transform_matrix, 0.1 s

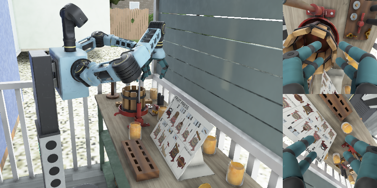R 388 -334 434, 0 0 -100, -62 79 0, 57, tips 19 -37 131, 19 37 132, -19 36 131, -19 -36 131. L 532 100 276, 1 0 -100, 100 -10 1, 31, tips 19 24 131, 19 -23 131, -19 -21 131, -19 20 131. Base. Camera -222 -1306 742, 45 82 -34, 88 -48 2
right matrix: -0.786 -0.619 0.001 0.388 -0.619 0.786 0.002 -0.334 -0.002 0.001 -1.000 0.434; gripper: 0.057; thumb: 0.019 -0.037 0.131; index: 0.019 0.037 0.132; middle: -0.019 0.036 0.131; ring: -0.019 -0.036 0.131
left matrix: 0.096 0.995 0.008 0.532 0.995 -0.096 0.001 0.100 0.002 0.008 -1.000 0.276; gripper: 0.031; thumb: 0.019 0.024 0.131; index: 0.019 -0.023 0.131; middle: -0.019 -0.021 0.131; ring: -0.019 0.020 0.131
base: 0.000 0.000 0.000

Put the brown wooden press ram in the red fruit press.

right matrix: -0.786 -0.619 0.001 0.388 -0.619 0.786 0.002 -0.333 -0.002 0.001 -1.000 0.435; thumb: 0.019 -0.036 0.131; index: 0.019 0.037 0.131; ring: -0.019 -0.037 0.131
left matrix: -0.052 0.999 -0.001 0.507 0.999 0.052 0.000 0.170 0.000 -0.001 -1.000 0.278; gripper: 0.019; thumb: 0.019 0.017 0.129; index: 0.019 -0.014 0.128; middle: -0.019 -0.012 0.128; ring: -0.019 0.010 0.128
